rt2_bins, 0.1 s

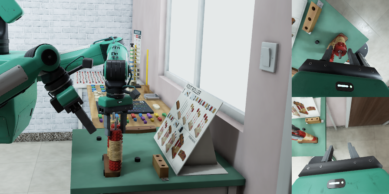R 412 -398 253, 54 13 -83, 25 -97 0, 49. L 476 -140 158, 0 0 -100, -83 -55 0, 51. Camera 499 -1319 523, 6 98 -20, 100 -6 3

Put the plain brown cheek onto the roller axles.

0 128 128 128 128 128 128 142 129 129 138 128 128 128 123
